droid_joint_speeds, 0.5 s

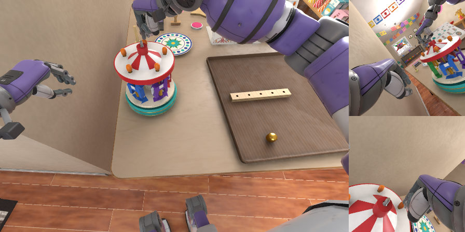R joints 102 41 -63 102 53 -57 29, 632 -72 948, 25 15 -96, 83 48 29, 0, tips 21 44 80, 17 48 125, 6 43 75, -10 40 66. L joints 81 75 -61 129 31 -30 49, 526 175 908, 43 -24 -87, -76 42 -50, 10, tips 15 -34 125, 21 -60 126, 4 -59 125, -12 -60 122. Torso joints 341. Base. Head -18 59. Camera 174 -21 1204, 48 -16 -86, -31 -95 0

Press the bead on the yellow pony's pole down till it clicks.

[-0.04, 0.00, -0.01, -0.02, -0.03, 0.04, -0.01, 1.00, 0.000, 0.000, 0.000, 0.000, 0.000, 0.000, 0.000, 0.000, 0.000, 0.000, 0.000, 0.000, 0.00, 0.00, 0.00, 0.00, 0.00, 0.00, 0.00, 0.89, 0.000, 0.000, 0.000, 0.000, 0.000, 0.000, 0.000, 0.000, 0.000, 0.000, 0.000, 0.000, 0.000, 0.000, 0.000, 0.000, 0.00, 0.00]
